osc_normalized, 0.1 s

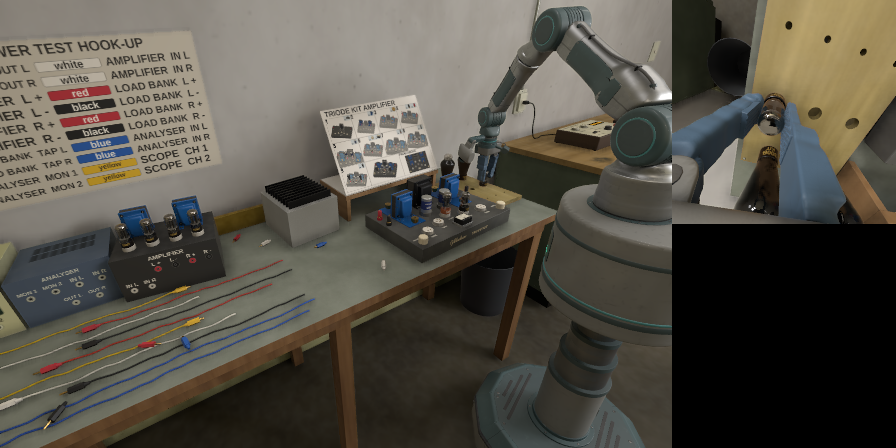R 520 -365 38, 0 -1 -100, 31 95 -1, 27. Base. Camera 31 987 589, 62 -61 -49, -73 -69 -7

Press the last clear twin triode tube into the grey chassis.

[0.000, 0.000, 0.000, 0.000, 0.000, 0.000, 1.00, 0.000, 0.000, 0.000]
